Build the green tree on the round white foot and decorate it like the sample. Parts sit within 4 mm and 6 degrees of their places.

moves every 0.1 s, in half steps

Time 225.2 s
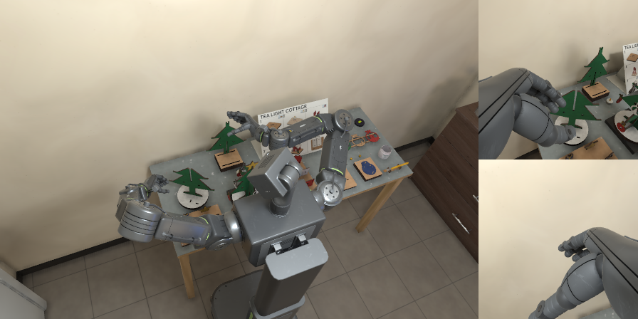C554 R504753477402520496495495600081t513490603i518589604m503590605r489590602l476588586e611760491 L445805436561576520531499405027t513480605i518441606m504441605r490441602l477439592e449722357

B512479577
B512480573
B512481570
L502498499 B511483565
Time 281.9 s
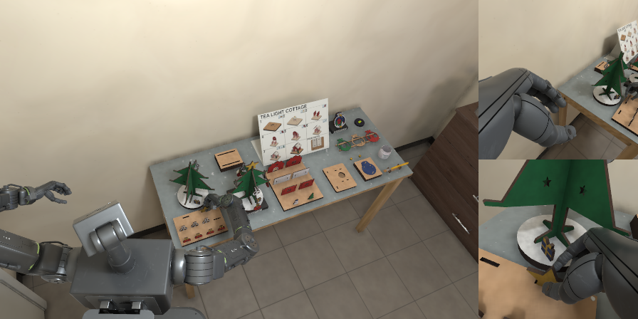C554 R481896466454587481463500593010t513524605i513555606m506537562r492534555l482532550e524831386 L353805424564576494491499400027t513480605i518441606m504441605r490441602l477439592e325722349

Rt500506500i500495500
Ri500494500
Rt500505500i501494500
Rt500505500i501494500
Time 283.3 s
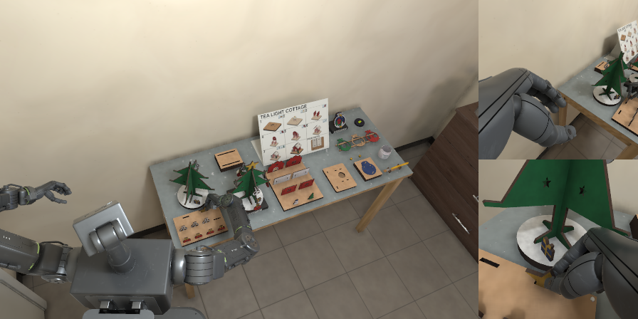C554 R481896466454587481463500593000t513530605i514544606m506537557r492534551l482533546e524831386 L353805424564576494491499400027t513480605i518441606m504441605r490441602l477439592e325722349

R502446499500506500500
R504418500500518500500
R501396502501526502500
R495378504501532502500
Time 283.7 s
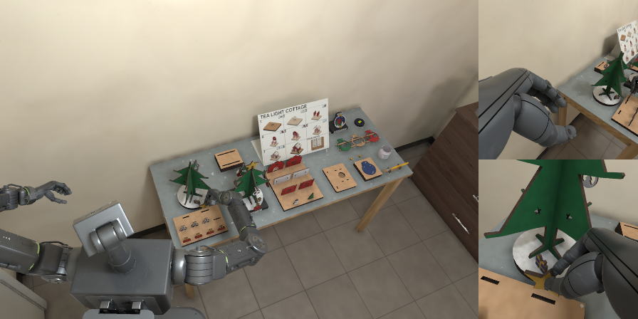C554 R482883467452587486472500596000t513530605i514544606m506537555r492535550l482534545e531827383 L353805423564576494491499400027t513480605i518441606m504441605r490441602l477439592e325722349

R486368507502532504500
R477364511502532504500
R471364514501530502500
R467364518501528502500
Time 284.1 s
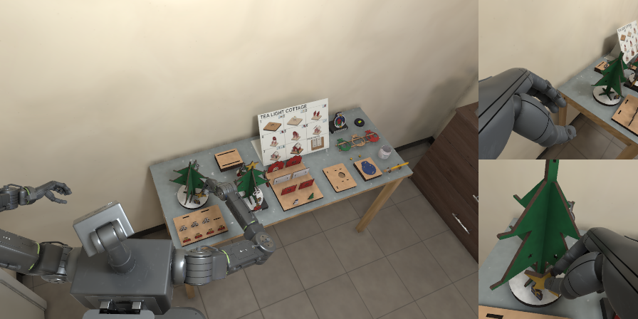C554 R478861470450587495489499599000t513530605i514544606m506537555r492535550l482534545e538820382 L353805424564576494491499400027t513480605i518441606m504441605r490441602l477439592e325722349

R464366522501528502500
R461368526501528502500
R459370531501528502500
R456372537501530502500
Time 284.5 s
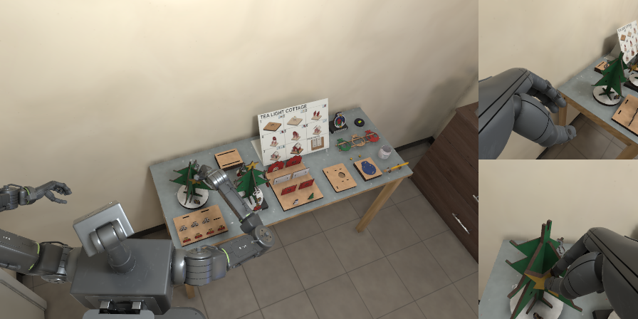C554 R472840475450586503505499600000t513530605i514544606m506537555r492535550l482534545e537817388 L353805424564576494491499400027t513480605i518441606m504441605r490441602l477439592e325722349

R458382545500530500500
R460398555502532499500
R469426560502530499500
R480458559502528499500
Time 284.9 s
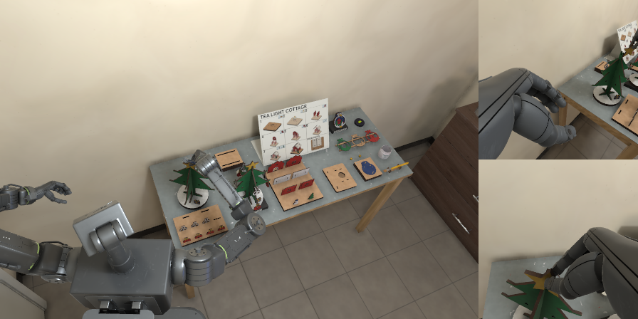C554 R465824484451586512522499598000t513530605i514544606m506537555r492535550l482534545e529814399 L353805424564576494491499400027t513480605i518441606m504441605r490441602l477439592e325722349

R489484546502520499500e465486537
Re481490520
R500500509
hold
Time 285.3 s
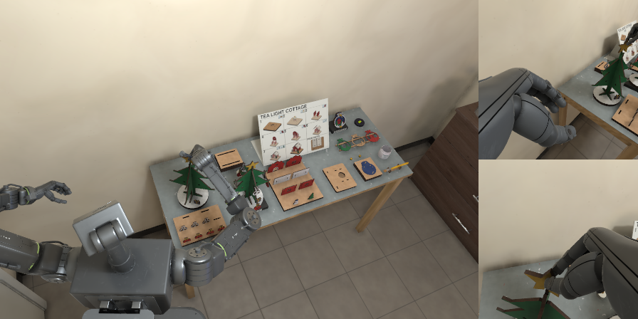C554 R464823489453587516529498596000t513530605i514544606m506537555r492535550l482534545e524812404 L353805424564576494491499400027t513480605i518441606m504441605r490441602l477439592e325722349

hold
hold
R502504499492500502500
R504510500487498504500
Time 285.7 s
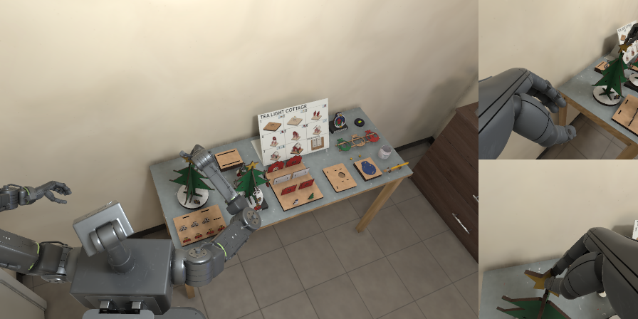C554 R464824489452587514528500596000t513530605i514544606m506537555r492535550l482534545e524812404 L353805424564576494491499400027t513480605i518441606m504441605r490441602l477439592e325722349

R504514500i500497498
R504518500
R502516499
R502514499498500501500
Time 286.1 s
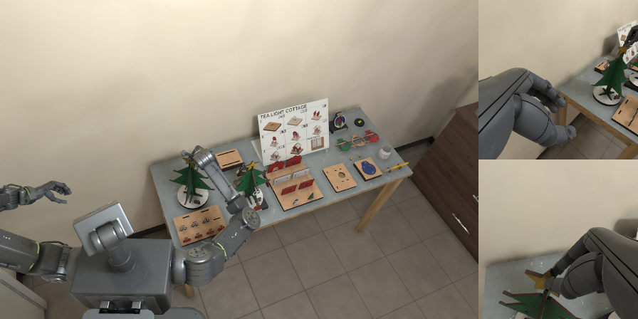C554 R465826489451586510528504596000t513530605i514544606m506537555r492535550l482534545e524812404 L353805424564576494491499400027t513480605i518441606m504441605r490441602l477439592e325722349

R501510497
R500508496
R500506496
R501506497
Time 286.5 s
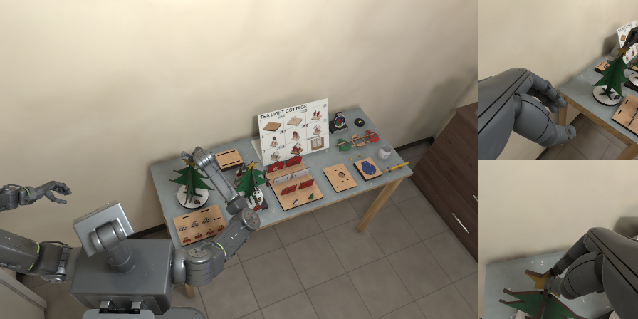C554 R465828489451586510528505596000t513530605i514544606m506537555r492535550l482534545e523813404 L353805424564576494491499400027t513480605i518441606m504441605r490441602l477439592e325722349

hold
hold
hold
hold
R501506497502498499500
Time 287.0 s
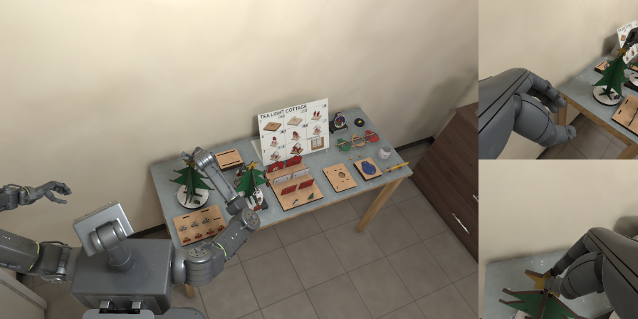C554 R465828489451586510528505596000t513530605i514544606m506537555r492535550l482534545e523813404 L353805424564576494491499400027t513480605i518441606m504441605r490441602l477439592e325722349

R501512497503496501500t501506498i500498499
R503512496t500502500i500499500
Rt500499500i500501500
Rt500499500i500502501
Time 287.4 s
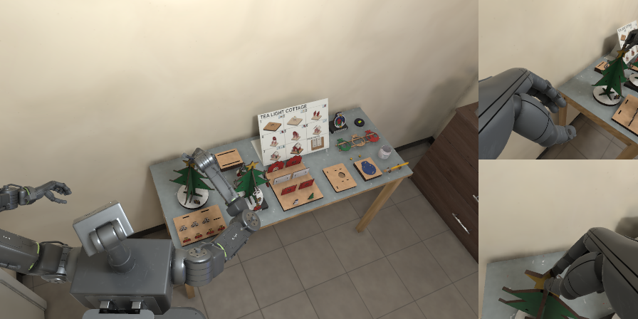C554 R465830489450586510526504596000t513528605i514544606m506537555r492535550l482534545e524814403 L353805424564576494491499400027t513480605i518441606m504441605r490441602l477439592e325722349

Rt500498500
Ri499503500
Rt500495500i499507500m500500501r500500501l500500501
Ri499509500m500500504r500500502
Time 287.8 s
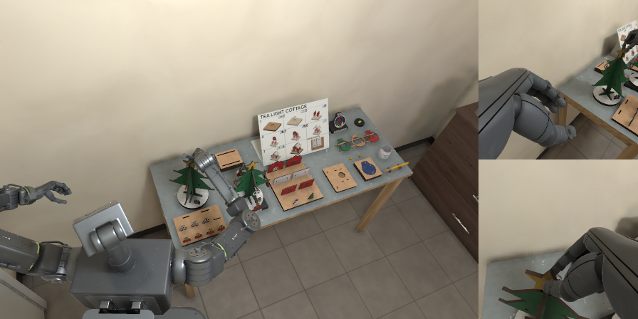C554 R465830489450586510526504596006t512525605i513549606m506537556r492535550l482534546e524814403 L353805424564576494491499400027t513480605i518441606m504441605r490441602l477439592e325722349

Rt500498500i499507500l500500501
Rt500501499m500500504r500500502l500500501
Ri500500499l500500501
Rt500501500r500500502l500500501
Rm499500502l500500501
Rr500499503l501499503
hold
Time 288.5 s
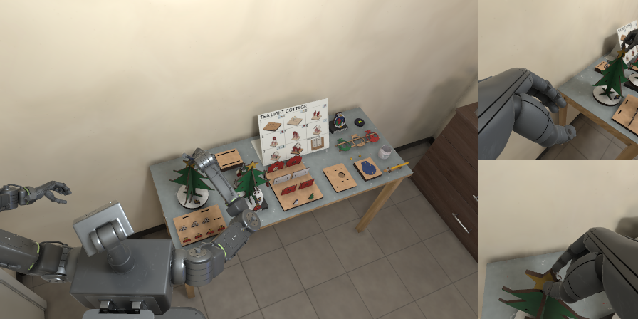C554 R465830489450586510526504596008t512525605i513553605m505537562r492534555l482533549e524814403 L353805424564576494491499400027t513480605i518441606m504441605r490441602l477439592e325722349

hold
R513478496
R526464490500498500500
R546470466500488504500
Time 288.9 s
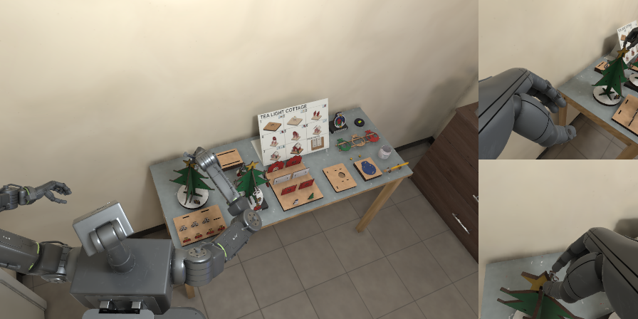C554 R467827489450586510525504597008t512525605i513553605m505537562r492534556l482533550e525813403 L353805424564576494491499400027t513480605i518441606m504441605r490441602l477439592e325722349

R560494442502478508500
R570532424501472511500
R570562419501470511500
R564588422501470511500
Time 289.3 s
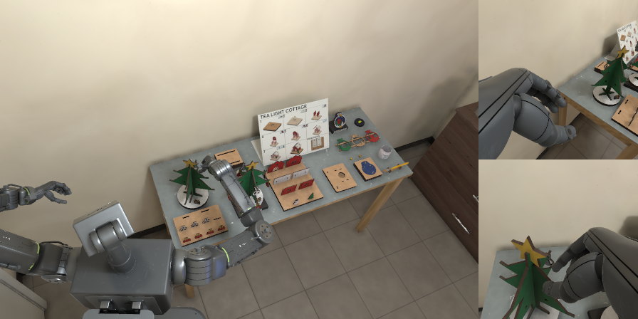C554 R477832477445583502511504599008t512525605i513553605m505537562r492534556l482533550e536814392 L353805423564576494491499400027t513480605i518441606m504441605r490441602l477439592e325722349

R558602427501470511500
R552610434500472509500
R548614439500474509500
R543618443502476508500
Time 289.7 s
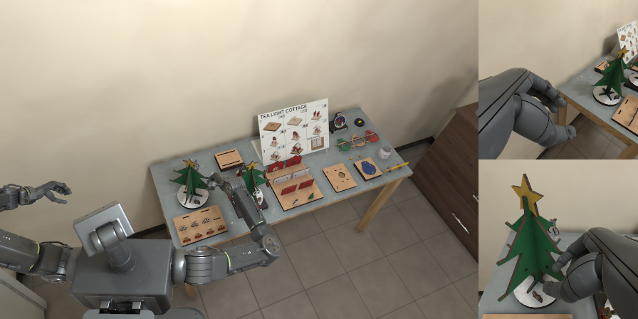C554 R485850466441580493494504600008t512525605i513553605m505537562r492534556l482533550e543816378 L353805424564576494491499400027t513480605i518441606m504441605r490441602l477439592e325722349

R541622447502476508500
R536626451502474508500
R532626456502474508500
R525626461502472508500
